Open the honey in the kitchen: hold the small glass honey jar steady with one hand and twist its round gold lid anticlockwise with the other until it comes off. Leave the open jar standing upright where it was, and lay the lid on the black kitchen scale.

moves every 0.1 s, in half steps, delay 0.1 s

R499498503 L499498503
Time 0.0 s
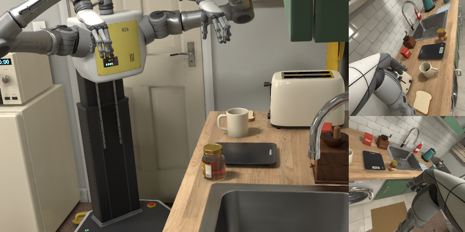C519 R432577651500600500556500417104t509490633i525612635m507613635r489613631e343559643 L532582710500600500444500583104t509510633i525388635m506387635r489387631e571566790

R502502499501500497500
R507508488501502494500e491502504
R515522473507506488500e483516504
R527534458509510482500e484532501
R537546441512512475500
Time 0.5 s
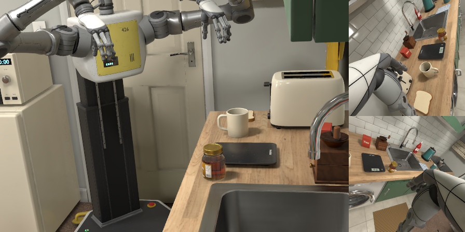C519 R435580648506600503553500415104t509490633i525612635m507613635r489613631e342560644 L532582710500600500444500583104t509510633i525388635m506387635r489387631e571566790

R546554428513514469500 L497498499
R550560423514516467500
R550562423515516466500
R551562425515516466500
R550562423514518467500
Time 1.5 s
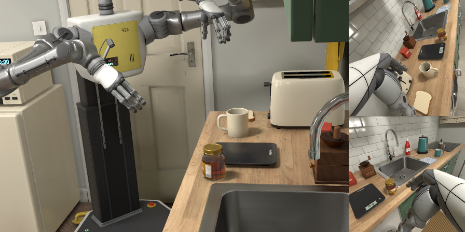C519 R464610608561577517528499404104t509490633i525612635m506613635r489613631e343594643 L532582710500600500444500583104t509510633i525388635m506387635r489387631e571566790

R552566427506518462500e544592511
R552566427506520462500e552594516
R553564428506518462500
R552566431504518463500
R554566433504518466500
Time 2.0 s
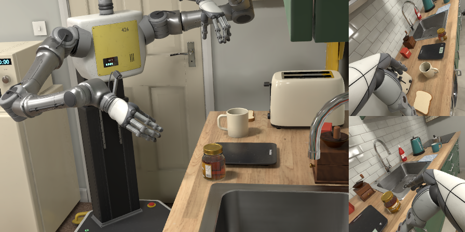C519 R479626588584553512514499401104t509490633i525612635m506613635r489613631e354615646 L532582710500600500444500583104t509510633i525388635m506387635r489387631e571566790

R554566444504516471500
R557564459502512477500
R555558478500508486500
R548548492500506493500
R535534498
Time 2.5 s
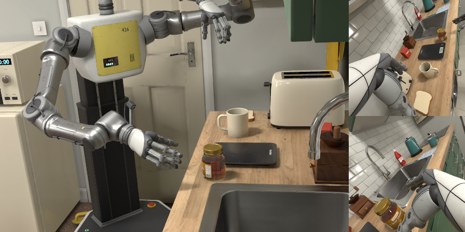C519 R493642577594535505506500400104t509490633i525612635m506613635r489613631e372628649 L532582710500600500444500583104t509510633i525388635m506387635r489387631e571566790

R521522503
R511508502
hold
R499498503
hold
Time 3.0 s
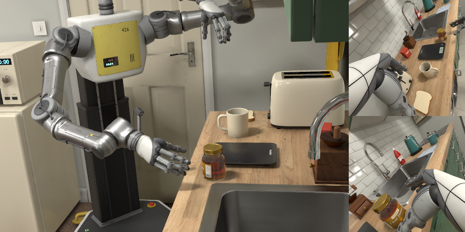C519 R498647576594534504504500400104t509490633i525612635m506613635r489613631e379630650 L532582710500600500444500583104t509510633i525388635m506387635r489387631e571566790

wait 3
R497494507
R497492509
R497494507
hold
hold
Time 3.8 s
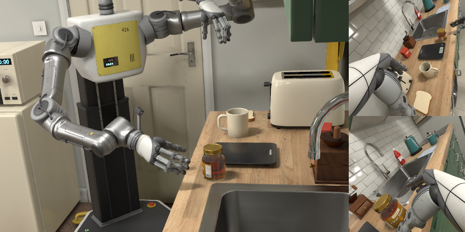C519 R497646577594534504504500400104t509490633i525612635m506613635r489613631e378630650 L532582710500600500444500583104t509510633i525388635m506387635r489387631e571566790

R509500503t500501500i500499500m500499500r500499500
R522504504t501504501i500496501m500496500r500496500
R543512503t501506500i500494500m500495500r500495500
R559518501t501506500i500494500m500495500r500495500
R569522502t501504500i500496500m500495500r500495500
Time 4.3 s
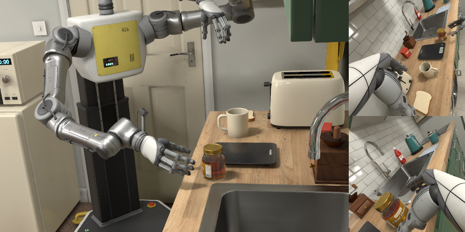C519 R502648577594534504504500400098t509494634i525608636m506609635r489609631e384629650 L532582710500600500444500583104t509510633i525388635m506387635r489387631e571566790

R570520501t501505500i500495500m500495500r500495500
R559516501t501506500i500495500m500495500r500495500
R540514502i500496500m500495500r500495500
R521506503t501505500i500496500m500495500r500495500
Rt501506500i500495500m500495500r500495500
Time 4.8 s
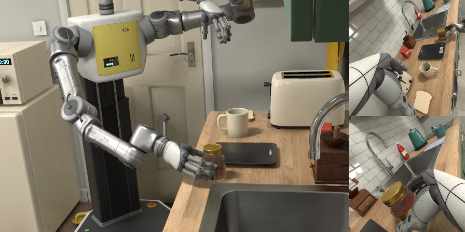C519 R518653576594534505505500400081t511503634i525600635m506601635r489601631e405632656 L532582710500600500444500583104t509510633i525388635m506387635r489387631e571566790

Rt501506500m500495500r500495500
Rt501505500i500495500m500495500r500495500
R495496503t501505500i500495500m500495500r500495500
Rt500500501i500495500m500495500r500495500
Ri500495500m500495500r500495500
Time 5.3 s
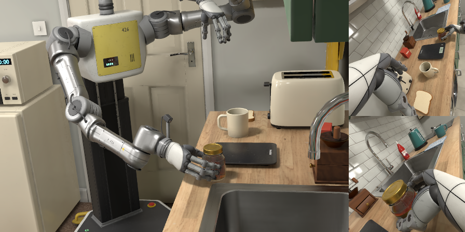C519 R520654576594534504504500400067t512510634i525592635m506593635r489593631e407632657 L532582710500600500444500583104t509510633i525388635m506387635r489387631e571566790

Ri500495500m501500500r500495500
Rt501514499i500494500m500497500r500496500
R496496505t502529496i499488499m500493499r500497500
Rt503540491i499481497m500489498r500495500
Rt503538492
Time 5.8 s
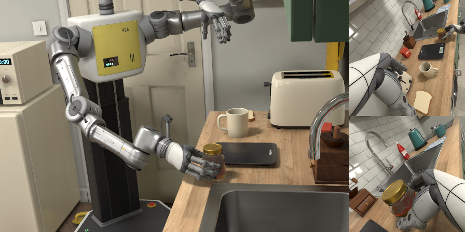C519 R520654576594534504504500400061t512512634i525588636m507590635r489589631e407632658 L532582710500600500444500583104t509510633i525388635m506387635r489387631e571566790

Rt503539491i498478497m500487498r500494499
Rt503539491
Rt503539491
Rt503539491
Rt503539491
Rt503539491
Rt503539491
R493494504t503539491
Rt503539491
Rt503539491
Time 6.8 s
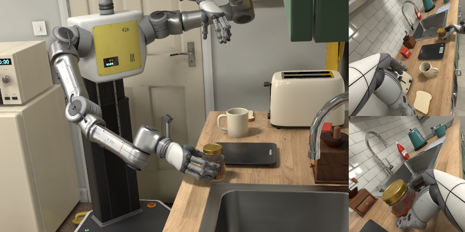C519 R519654576594534504504500400060t512512634i525588636m507590635r489589631e407632657 L532582710500600500444500583104t509510633i525388635m506387635r489387631e571566790

R495494503t503539491
Rt503539491
R495490503t503539491 L495500496500502500500t500497501i500503501m500503500r500503500
R496484505t503539491 L491506487500504500500t501495501i500505501m500505500r500505500e500498493
R496470505t502539491 L486516468500508500500m500505500r500505500e500496486
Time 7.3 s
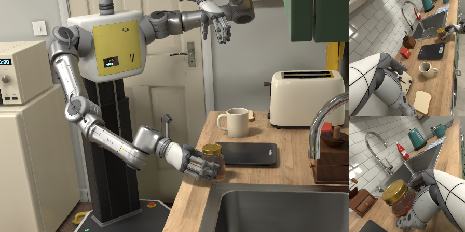C519 R519654576594534504504500400060t512512634i524588636m507590635r489589631e407632657 L532583709500600500445500584103t509508634i525389635m506389635r489389631e571566790

R496454508t502539491 L481528450499514498500m500501500e497510463
R493450522502498499500t502539491e462458461 L474538433499520498500t500493501i500502501m500502500e496528445
R494454541503496501500t502539491e460482476 L471544421500524500500t500501500i500500499m500501500
R491466562501494502500t502539491e461520502 L469548415498526501500t500498500i500501500
R489476587500494500500t502539491e461552524 L469550410497526499500t500490501i500506501m500503500
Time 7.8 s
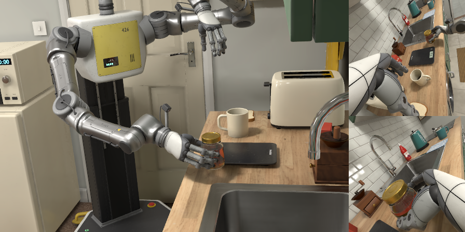C519 R519645581594534505505501400060t512512634i524588636m507590635r489589631e399625650 L527592693500600501459499591093t510503635i525394637m506393635r489392631e570569779

R489484609500492500500t502539491 L467552409497528499500t500479502i500508501m500506501
R492490617500492500500t502539491 L467554409497528499500t500478501i500508500m500507500
R493492618500490500500t502539491 L469554407497528499500t498512498i500486497m500497500
R492494617500490500500t502539491 L470554405497526499500i501484496
R492496617500490500500t502539491 L471552411498526501500
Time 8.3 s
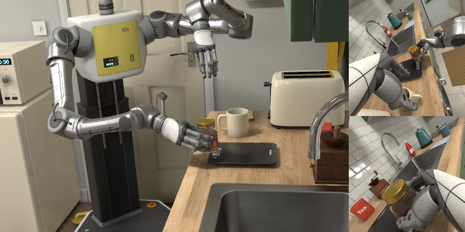C519 R517643608593534510510500401060t512512634i524587636m507590635r489589631e389642660 L519606668501600501483499599079t511493636i524400638m506396636r489392631e565580761

R493496618500490500500t502539491 L472546422498522501500
R494496620500488500500t501539491 L477534441496518501500
R493494618500488500500t501539491e492542549 L485522464496512501500i500496498
R493496611502490499500t501539491e495540549 L492512481497506499500t500497501i500493499m500501500
R495496597502492499500t501539491 Lt500487502i500498500m500504500
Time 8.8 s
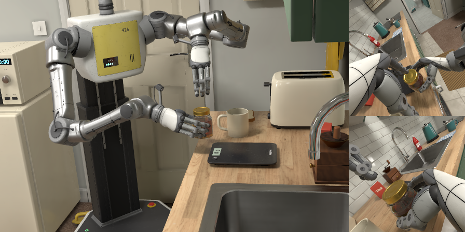C519 R515643637592535517518500402060t512512634i524587636m507590635r489589631e384655674 L514616652500600501500499600093t510505634i525396637m506393636r489392631e559587748

R495496575500492500500t501539491 Lt500478502i500506501m500506500
R495496547t501539491 Lt500479500i499510502m500506500
R498498526t501539491 Lt498512498i500496499m500496500
Rt501539491 Li500494498
Rt501539491
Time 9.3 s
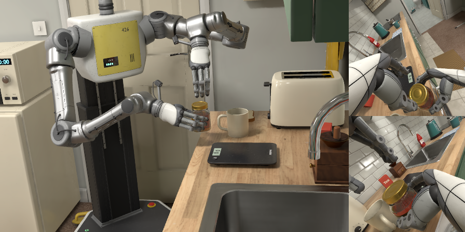C519 R514643651592534520521501402060t512512634i524587636m507590635r489589631e383661681 L513616651500600500500500600081t511494636i524396637m506396636r489392631e558587747

Rt501539491
Rt501539491
Rt501539491
Rt500539491
R501496502t500539491 L498496504
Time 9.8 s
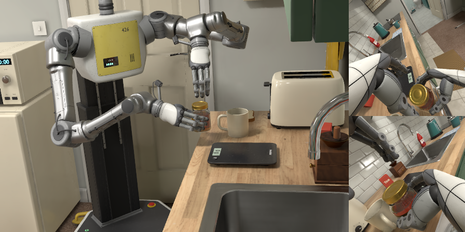C519 R514643651592534520522501402060t512512634i524587636m507590635r489589631e383661681 L513616651500600500500500600094t510504634i525394636m506393636r489392631e558587747

R501498502t500539491
Rt500539491 L497496502
Rt500539491
Rt500539491
Rt500539491 Lt500501500i500499500r500501500
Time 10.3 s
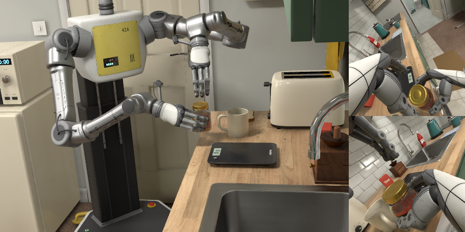C519 R515643651592534520522501402060t512512634i524587636m507590635r489589631e384661681 L513616651500600500500500600095t510504634i525394636m506393636r489392631e558587747

Rt500539491 L498504504t500498500i500502500m500504500r500504500
Rt500539490i499479496 L497514502i500503500r500505500
Rt500539490 L497530502501500502500m500505500r500505500
Rt500539491 L496546501t500498500i500503500m500505500r500505500e494538502
R498496501t500539491 L498552501501500502500t500498500i500503500m500505500r500505500
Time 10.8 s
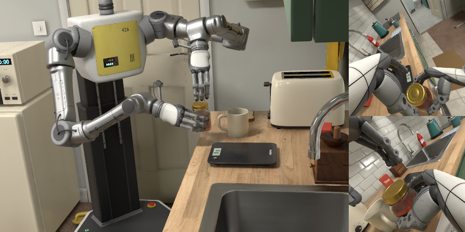C519 R515643651592534520522501402060t512512634i525587635m507590635r489589631e384661681 L513621651500600501500499600089t510502634i524397636m506398635r489398631e558589748

Rt500539491i499480497 L497546502501500502500m500505500r500505500
Rt500539491 L497530502t500498500i500503500m500505500r500505500
Rt499539491 L497514502m500505500r500505500
Rt499539491 Lt500498500i500503500m500505500r500505500
Rt499539491 Li500503500m500505500r500505500
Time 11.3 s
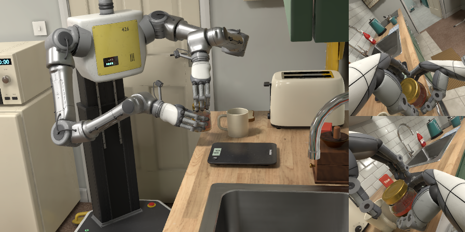C519 R515643651592534520522501402060t512512634i525587635m507590635r489589631e384660681 L513630651499600502500498600079t510499634i524401636m506406635r489406631e557596749

Rt499539491 Lt500498500m500505500r500505500
Rt499539491 Li500503500m500505500r500505500
Rt499539491 Lm500505500r500505500
Rt499539491 Lt500499500i501503500m500505500r500505500
Rt499539491 Lt500499500i501503500m500501500r500505500
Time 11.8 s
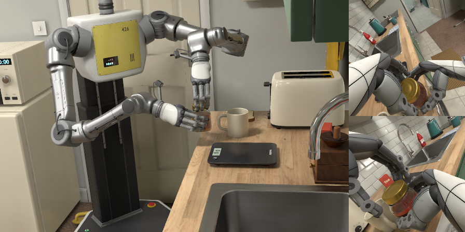C519 R515643651592534520522501402060t512512634i525587635m507590635r489589631e383660681 L513630651499600501500499600071t511497635i524405636m506414636r489414631e557596749

Rt499540491 Lt500499499i500503499r500505500
Rt499540491 Lt500499499i500503499r500505500
Rt499539491 Lt500498500i500504500r500505500
Rt499539491 Lt501495500i500505500r500505500
Rt499540491 Lt501494500i500505500r499500500
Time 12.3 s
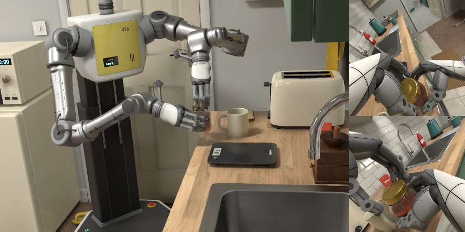C519 R515643651592534520522500402060t512512634i525587635m507590635r489589631e384660681 L513629651499600501500499600066t511494634i525411635m506414636r489422631e557596749

Rt499540491 Li500505500r500499500
Rt499540491 Lt501494500i500505500
Rt499539491 Lt501494500i500505500
Rt499540491 Lt501494500i500499500
Rt499540491 Li500501500m500502500
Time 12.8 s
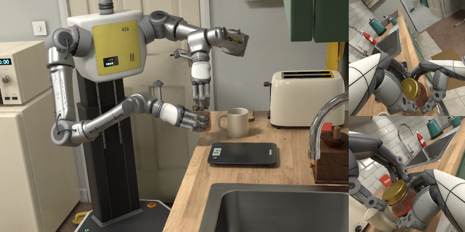C519 R515643651592534520522500402060t512512634i525587635m507590635r489589631e384660681 L513629651499600501500499600055t513486634i525417635m506414636r489421631e557596749

Rt499539491 Lt501483498i499510499m500506499r500502499
Rt499539491 Lt502470494i498519497m500510498r500504499
Rt499539491 Lt503463491i498522495m500512497r500505499
Rt499539491 Lt503464491r500505499
Rt499539491 Lt503462490i498523495m500514497r500505499
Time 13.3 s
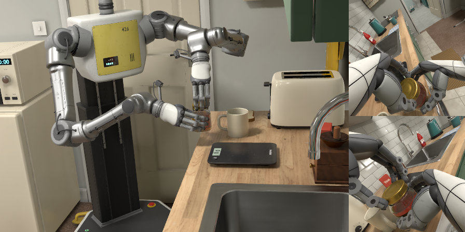C519 R515643651592534520522501402060t512512634i525587635m507590635r489589631e384660681 L513630651499600501500499600051t513483634i525418635m506415635r489422631e557596749

Rt499539491 Lt503462490
Rt499540491 Lt503462490
Rt499540491 L498496501502494499500t503462490m500513497
Rt499540491r501494500 L498496501502484499500t503462489
Rt499539491 L497498499502470499500t503461489
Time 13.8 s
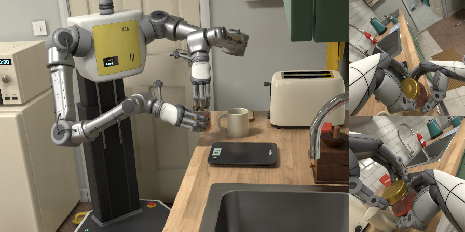C519 R515643651592534521522501402060t512512634i525587635m507590635r489589631e384660681 L513629651499600502497498600050t513484634i526419636m507416636r489422631e557595749

Rt499539491 L497496499500456500500t503461489
Rt499539491 L500496500502438499500t503461489i497521495
Rt499539490 L500496500503422498500t503461489e472486451
Rt499539490 L499496498502406496500t503461489
Rt499539491 L499498498502392496500t503461489e448458422
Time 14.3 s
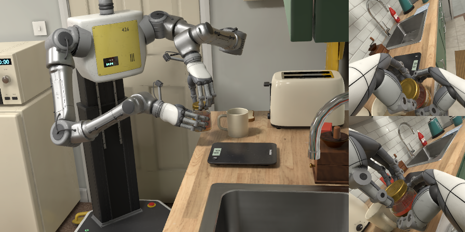C519 R515643651591535522523501403060t512512634i525587636m507590636r490589632e383660680 L513630650498600502449497586050t513484634i526420636m507415635r488422631e554593742

Rt499540491 L499496498505386497500t503461489e436422413
Rt499540491 L500496500505386497500t503461489e431406416
Rt499540491e504500499 L501496502505386497500t503461489e420410421
Rt499540491 L504496502505386497500t503461489e414426425
Rt499540491e504500499 L502494503506386498500t503461489e410440435
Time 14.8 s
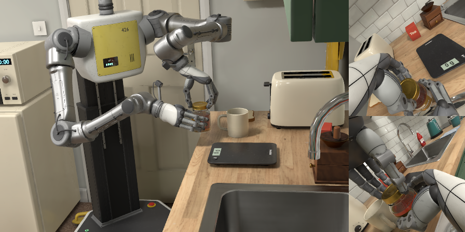C519 R515644651591535521522501402060t512511634i525587636m507589635r490588631e383660681 L514630649499600501400499501050t513484634i526420636m507415636r488423631e539575723

Rt499540491 L502496506504388499500t503461489e412456444
Rt499540491 L503496508503388498500t503461489i497521494e413472450
Rt499540491 L503494508502388499500t503461489e419484455
Rt499540491 L503496508502398499500t503461489e426492465
Rt499540491 L503496508500410500500t503461489i497521495e442506471
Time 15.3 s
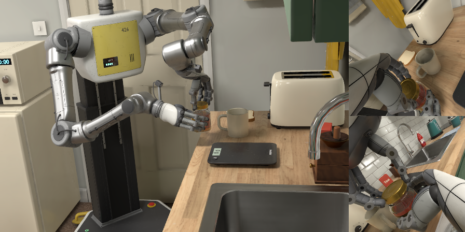C519 R515644651592535521522500402060t512511634i525587636m507589635r490588631e384660681 L515630650499600503447502415050t513484634i526420635m507416636r488423631e518564710

Rt499540491r500494499 L500494507500418500500t503461489e455514480
Rt499540491 L500496507500422500500t503461489e468522485
Rt499540491 L500494507499422498500t503461489e491524494
Rt499539491 L498496508499418498500t503462489r501505499
Rt499539491 L499498510498406501500t503462489
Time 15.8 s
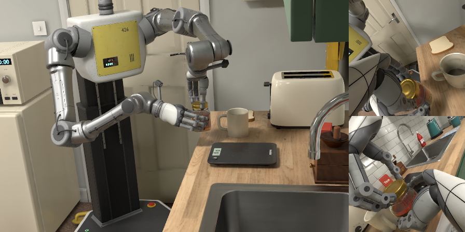C519 R515643651592534521522501402060t512512634i525587636m507590635r489588631e384660681 L515629651500600502520502402050t513483634i526419635m507415636r488422631e509564706

Rt499539491 L502500513498394501500t503462489e584514535
Rt499539491 L500498514500390500500t502463489m499514496e601486557
Rt499539491 L499496513498388501500t502463489
Rt499539491 L494494509498388501500t502462489
Rt499539491 L493494507498388501500t502463489
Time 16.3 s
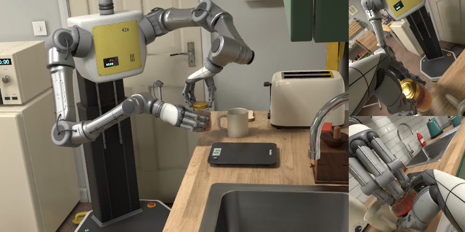C519 R515643651592534521522501402060t512512634i525587636m507590635r489589631e384660681 L515629652500600503592501460050t513483634i526419635m506415636r488422631e529560717

Rt499539491 L492494506498388501500t502463489
Rt499539491 L493496504497392499500t502462489e560446582
Rt499539491 L493494504496412501500t502462489e537452562
Rt499539491 L493494504496436501500t502462489
Rt499539491 L495492503498466501500t502462489
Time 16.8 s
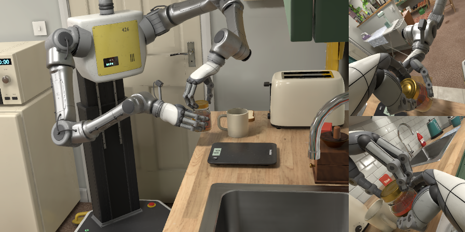C519 R515643651592534521522501402060t512512634i525587636m507590635r489588631e384660681 L514628652499600503588499548050t513483634i525419635m506415636r488422631e546545738

Rt499539491 L497490502498490501500t502462489
Rt499539491 L497488502t502462489
Rt499539491 L497486502t502462489
Rt499539491 L497488502t502462489
Rt499539491 Lt502462489r502504500
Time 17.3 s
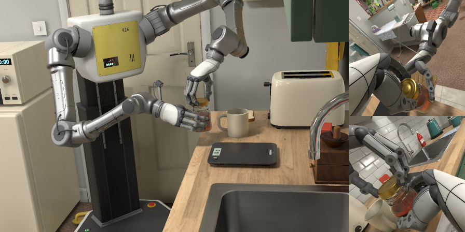C519 R515643651592534521522501402060t512512634i525587636m507590635r489588631e384661681 L514626652498600502583500556050t513483634i525419635m506415636r488422631e548542741

Rt499539491 Lt501462489
Rt499539491 Lt501462489r501505499
Rt499539491 L498496504t501462489
Rt499539491 L498490504499500498500t501462489
R497496499t499539491i498480496 L498482504t501462489
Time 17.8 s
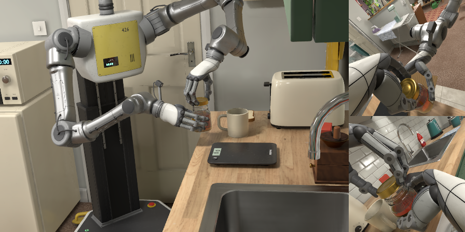C519 R515643651592534520522501402060t512512634i525587636m507590635r489588631e384661681 L514626652498600502583500556050t513483634i525419635m506415636r489422631e548541741

R498496489t499539491 L497474502496500498500t501462489
R499496474500502500500t499539491 L497472502t501462489
R501496448499504498500t499540491 L497476502t501462489
R503496426499506498500t499540491 L500486500499498498500t501462489
R504496406500506500500t499540491 L509498489499494498500t501462489
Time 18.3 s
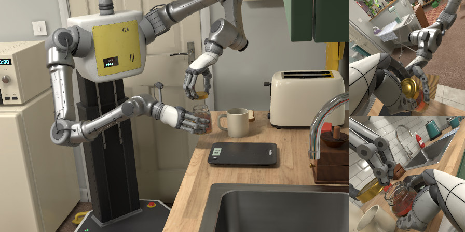C519 R516643643592534519520500402060t512512634i525587635m507590635r489588631e384659678 L513620652500600500583500556050t513483634i525419635m506415636r489422631e547538743

R503496394498508501500t499539491 L520508477500490500500t501462489
R505496388497510499500t499539491 L537520458500482500500t501462489
R505496388497510499500t499539491 L550528442500474500500t501462489
R505496388500508500500t498540491 L561534433500470500500t501462489
R506496390500508500500t498540491 L566536426499468498500t501462489
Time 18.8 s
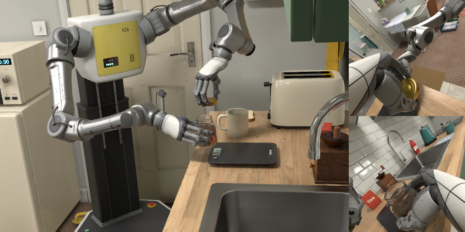C519 R517644614593534513514499401060t512512634i525587635m507590635r489588631e386647665 L523625641500600501573500568050t513483634i525419635m506415636r489422631e546543738

R504496391497510499500t498540491 L568538423499466498500t501462489
R503496394497510499500t498539491e539434457 L567538424497466499500t500462489e472590444
R505500400498508501500t498539491e545424455 L560540431496468498500t500462489e471606447
R507504413498506501500t498540491e548416456 L550544445498474497500t500462489e465612451
R503508440t498540491e543434471 L534546465499482498500t500462489
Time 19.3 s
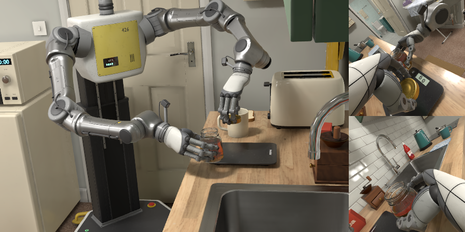C519 R520645586594534507508499400060t512512634i525587635m507590635r489588631e394630652 L540635621499600501551500586050t513483634i525419635m506415636r489422631e540562725

R499506455497508499500t498540491e546480500 L518544481499488498500t500462489
R495514467t498539491e555534535 L509544492t500462489e470586477
R496526486t498539491e557558553 L503552501498496497500t500462489e470588484
R496536501t498540491e553552554 L500560507t500462489
R498526508t498539491e543536543 L498552508t500462489
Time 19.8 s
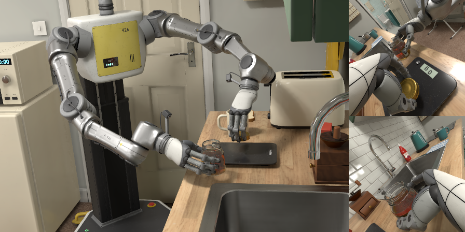C519 R519650575594534504505498400060t512512634i525587635m507590635r489588631e404628653 L544649615500600500544500590050t513483634i525419635m506415636r489422631e533582719

R499514510t498540491e536524531 L497538509t500462489
R498504511500502500500t498540491e526514521 L492520510t500462489
R497500509t498540491r500494500e520506515 L492508513t500462489
Rt498539491e516504509 L493500512t500462489e503498501
Rt498539491m500488497 Lt500462489e507492503
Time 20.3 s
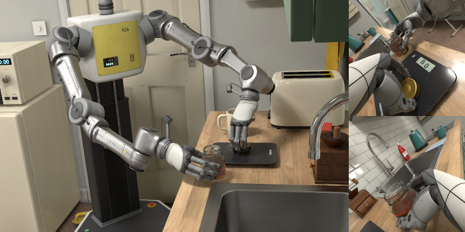C519 R520654575594534503504498400060t512512634i525587635m507590635r489588631e410633660 L544657615500600500544500590050t513483634i525419635m506415636r489422631e526596717

Rt498539491 Lt500462489
Rt498539491 Lt499462489
Rt498539491 Lt499462489
Rt498539491 Lt499462489
Rt498539491 Lt499462489
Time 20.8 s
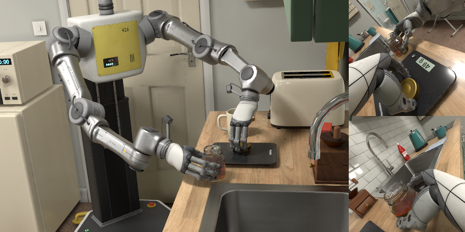C519 R520654575594534503504498400060t512512634i525587635m507590635r489588631e410634660 L544657615501600500544500590050t513483634i525419635m506415636r489422631e527594717

Rt498539491 Lt499462489
Rt498520498i499490499m500494499r500497500 Lt499480497i499511498m500507499r501502500
Rt500501500i500499500m500499500r500499500 L495496511t500499500i500501500m500501500r500501500
Rt500499500i500501500m500501500r500501500 L495494511t500501500i500499500m500499500r500499500
R496498508
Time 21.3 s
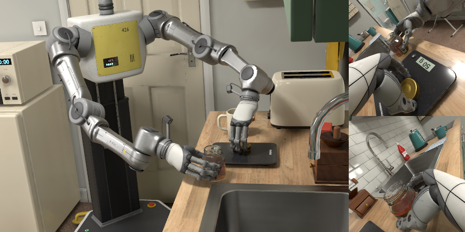C519 R520654575594534503504498400063t512510634i525588635m507590635r489589631e410634660 L545657615501600500544500590053t513486634i525419635m506415636r489422631e527594717

Rt500500499i500501500m500501500r500501500 Lt500499500i500499500m500499500r500498500
Rt500499500m500501500r500502500 L493492512t500500499i500499500m500499500e494512499
R493494507t499496500i500504500m500505500r500505500 L493484512t499503500i500495500m500495500r500494500
Rt499493500i499508500m500508500r500508500 L495474511t499506500i499490500m500492500r500489500
R483490504t499493500i499512500m500510500r500510500 L496452512t499508500i499490500m500490500r500487500e524458508
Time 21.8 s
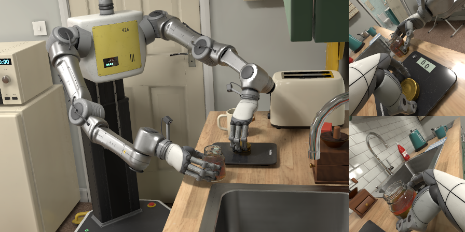C519 R519655575594534503504498400071t511507634i525592635m507595635r489593631e410634660 L545655615500600500544500590059t512488634i525414636m506411636r489417631e526595717

R469486504t499493500i500510500m499510500r499510500 L495428513t499508500i500490500m500490500r500487500
R449482503502500499500t499493500i500508500m499510500r499510500 L495408511i500493500r500491500
R431478505m500506500r500505500 L493406512m500497499
R420468503m500501500r500502500 L495418511m500501500
R416458504503498501500 L497436509m500502500
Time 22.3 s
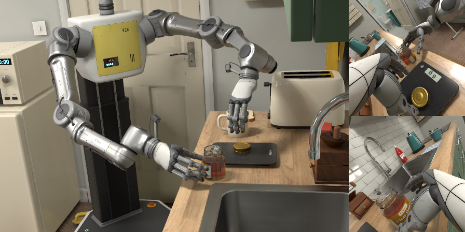C519 R508652575594533503503499400095t510496633i525606635m507609635r489607631e396634656 L544636616501600500544500590081t511497634i525401636m506399635r489401632e534577720

R421448505m500498500 L497462507
R434446506 L498482508
R451452506m500499500
R471466507
R487478506
